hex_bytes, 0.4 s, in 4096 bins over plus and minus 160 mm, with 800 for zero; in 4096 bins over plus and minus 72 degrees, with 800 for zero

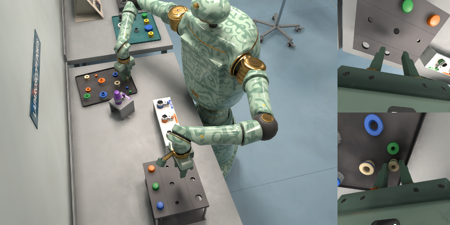R -243 1222 1299, 0 100 -2, 70 1 72, 25. L 41 1023 587, 1 100 0, -39 0 92, 40. Base. Camera 1254, 0 76 65, 100 0 0

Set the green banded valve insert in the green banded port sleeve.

5D77515BB8008087DFCB5800800800800800800A39800800800
